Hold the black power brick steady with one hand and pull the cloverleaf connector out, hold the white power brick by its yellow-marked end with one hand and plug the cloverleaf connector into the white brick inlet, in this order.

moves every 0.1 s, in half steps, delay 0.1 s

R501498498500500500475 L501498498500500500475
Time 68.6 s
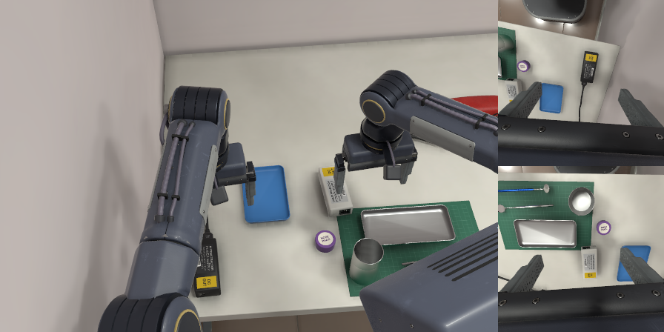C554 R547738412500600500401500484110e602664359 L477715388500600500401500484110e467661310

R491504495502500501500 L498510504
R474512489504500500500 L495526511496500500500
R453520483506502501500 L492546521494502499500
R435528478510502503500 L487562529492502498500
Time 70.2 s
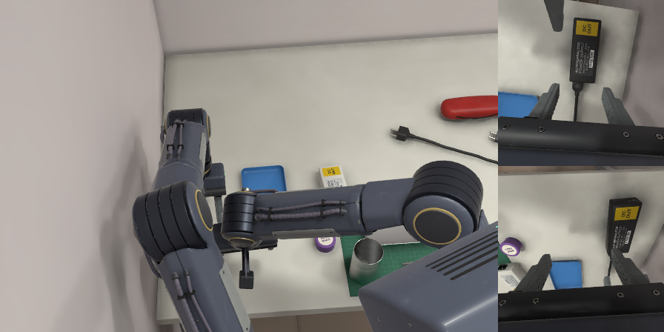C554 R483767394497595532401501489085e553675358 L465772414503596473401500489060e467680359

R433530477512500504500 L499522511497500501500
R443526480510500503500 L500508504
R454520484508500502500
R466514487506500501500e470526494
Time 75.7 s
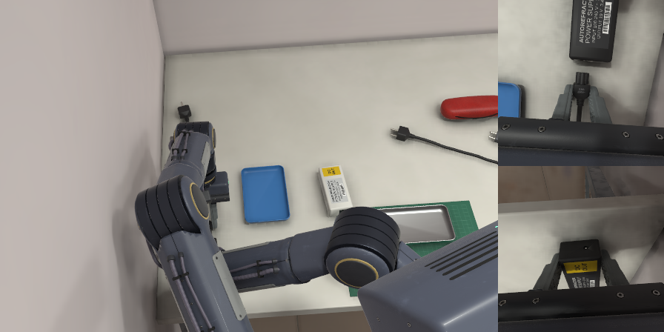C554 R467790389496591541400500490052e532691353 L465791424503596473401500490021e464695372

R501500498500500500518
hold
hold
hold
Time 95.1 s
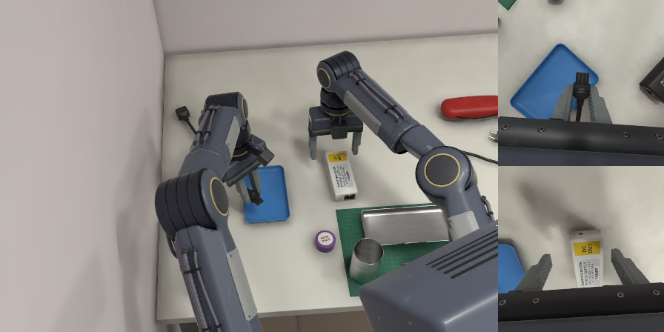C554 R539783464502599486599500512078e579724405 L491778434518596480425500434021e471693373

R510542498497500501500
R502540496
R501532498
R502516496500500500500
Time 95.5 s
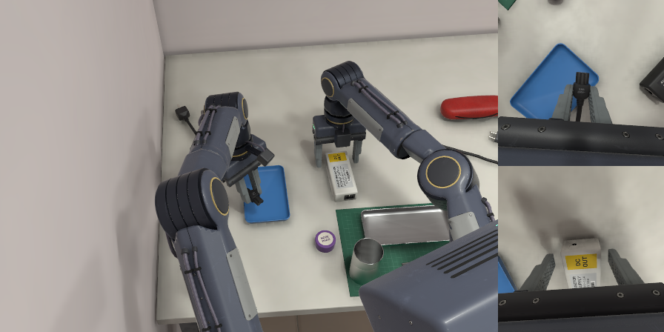C554 R539790464502599485599500512076e580727406 L491778434518596480425500434021e471693373

R502506496
hold
R501498498500500500460
R501498498500500500460
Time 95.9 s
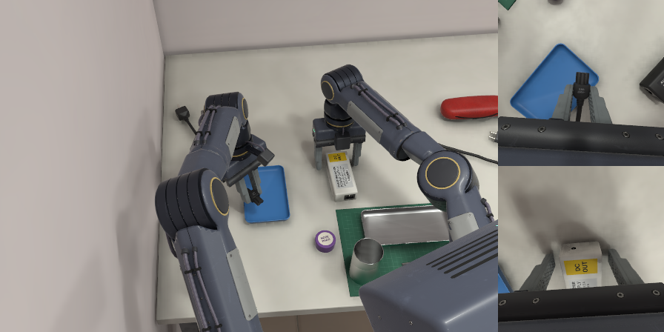C554 R540791464502599484599500512076e580728406 L491778434518596480425500434021e471693373

R502498496500500500460
hold
R502498496500500500460
R499500497500500500490
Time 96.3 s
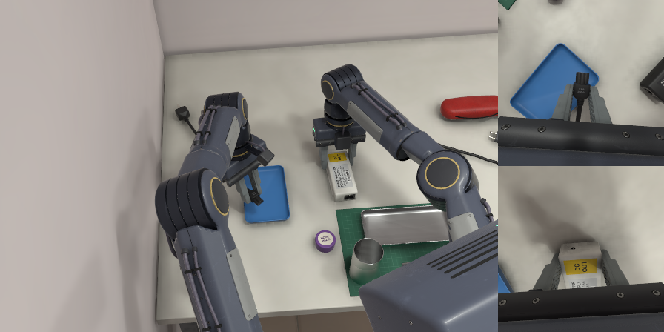C554 R540791464502599484599500512052e580728406 L491778434518596480425500434021e471693373

R499500497500500500490
R502500496500500500490
hold
hold
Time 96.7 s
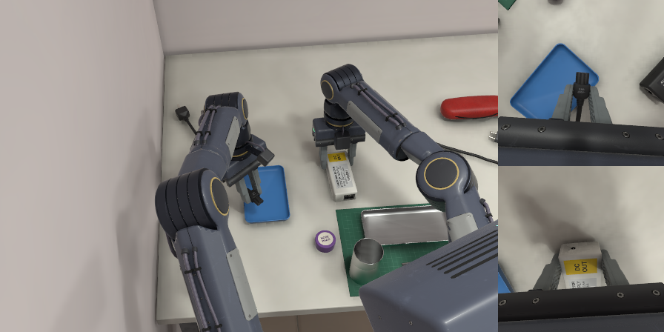C554 R540791464502599484599500512052e579728406 L491778434518596480425500434021e471693373

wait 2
R501478498 L507498499500494500500
R501458498500502500500 L514498503500490500500
R502446492500518500500 L520498505502488501500
R505452485500538500500 L521498508502486501500
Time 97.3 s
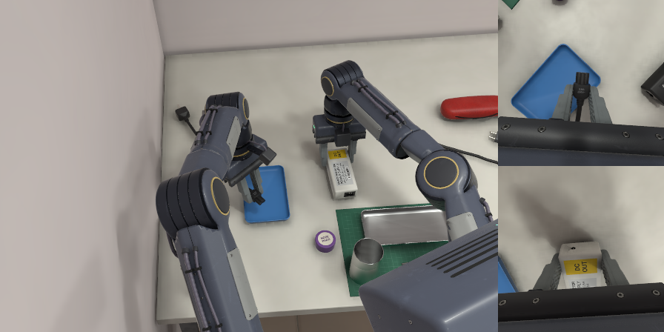C554 R539786464501599484599500511052e580725406 L492778435519596480428500430021e472692373

R510460476500556500500e553468502 L525498508500482500500
R511472470500564500500 L529500510500480500500
R510480467500570500500 L532500512500476500500
R511486465499572502500 L534498513500474500500
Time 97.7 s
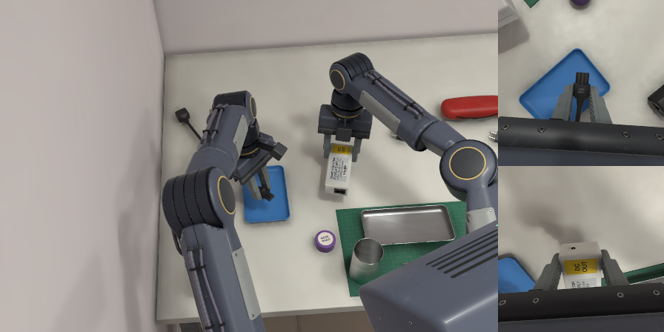C554 R541779460495599486595500470052e593716405 L498778437521596483438500422021e475693374

R513490462497572501500 L535498515502474501500
R515494463497572501500 L533500515502476501500
R512496463500570500500 L529500513502478501500
R511496465500570500500 L529498513501478498500
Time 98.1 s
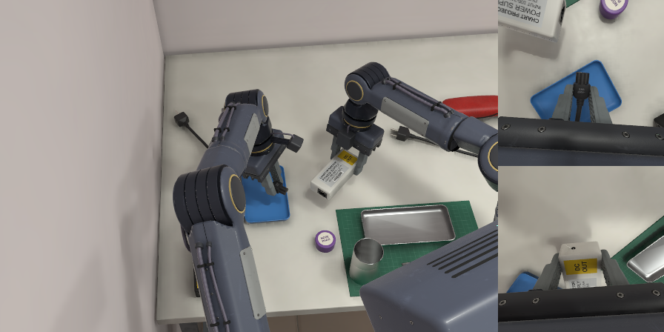C554 R543778452488599490567501425052e605708401 L505778440524596488453500411021e479693375

R512496463497570501500e538468479 L529498510501480498500
R514498464497570501500 L525498508500482500500
R512498468499566502500 L523500507500484500500
R513498471500560500500 L519500507500484500500
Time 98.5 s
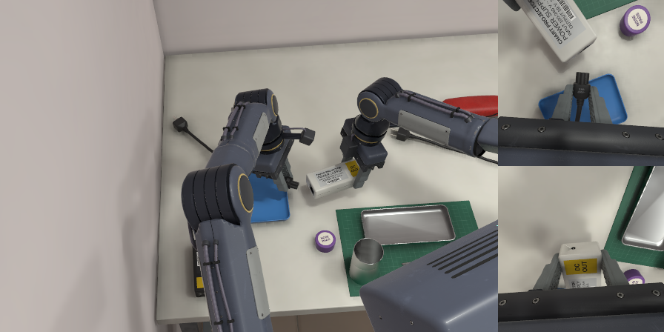C554 R546778445485599498516500401052e612699395 L511778443526596491468500405021e482693376

R511498474500552500500 L517500506502486501500
R507498477500544500500 L515498505502488501500
R505496482499534502500 L513498505500490500500
R505496487499524502500 L510498503500492500500
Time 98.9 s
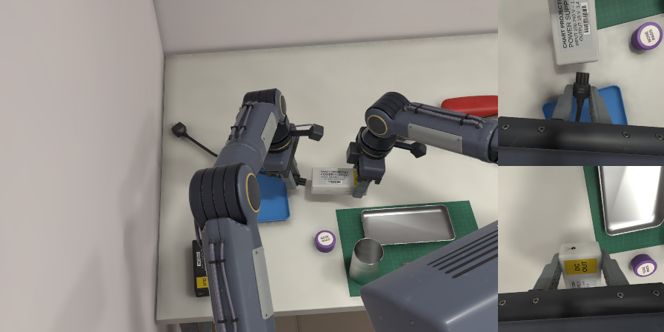C554 R548779440485599503486501401052e613693391 L514779444526596494476500403021e484693376

R504498493500512500500 L506498501500494500500
hold
hold
R499496497501500503500
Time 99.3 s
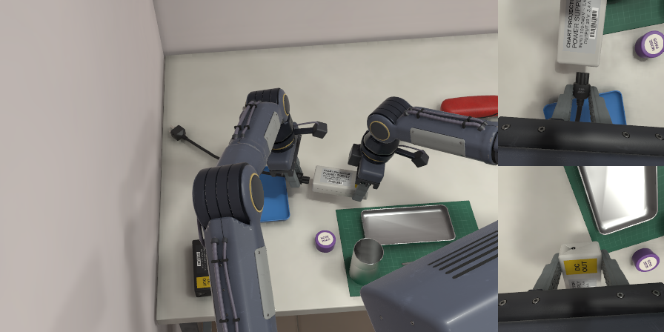C554 R548779439485599504478500402052e613692390 L515779445526596495479500402021e484693376

hold
hold
R501496498500500500500
hold
hold
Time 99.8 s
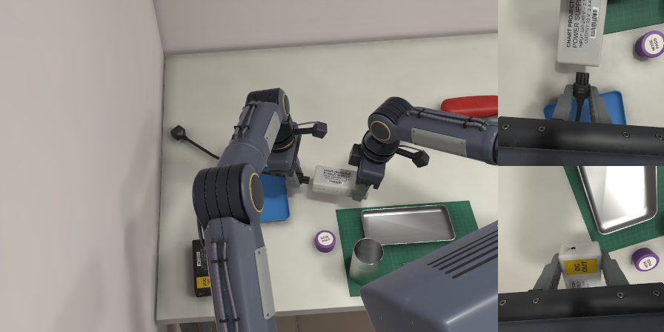C554 R548779439485599504478500402052e614692390 L515779445526596495479500402021e484693376

L496498498
hold
L499498497
hold
hold
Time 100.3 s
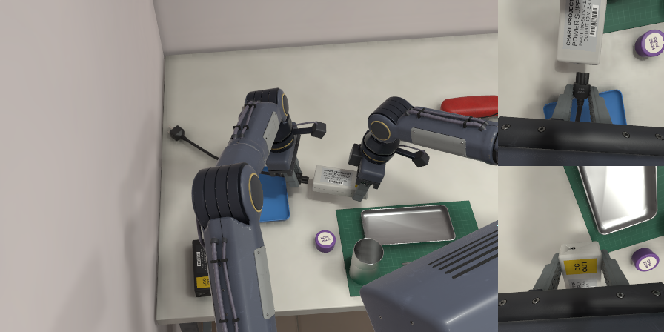C554 R548779439485599504478500402052e614692390 L515779445526596495479500402021e484693376

hold
L506498496
L512498495
L513498496
L509498496
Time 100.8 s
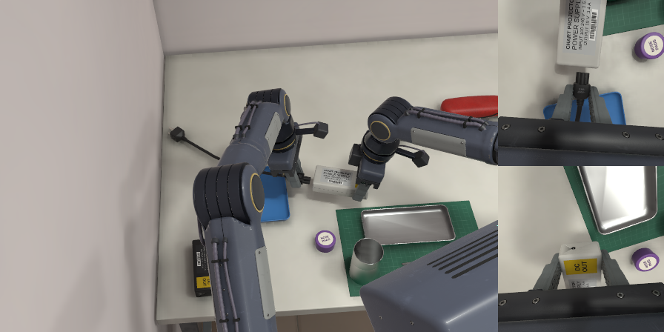C554 R549779439485599504478500402052e614692390 L517778445526596495479500402021e485692376

R498498499 L509498496
L509498496
hold
L502498496501502498500
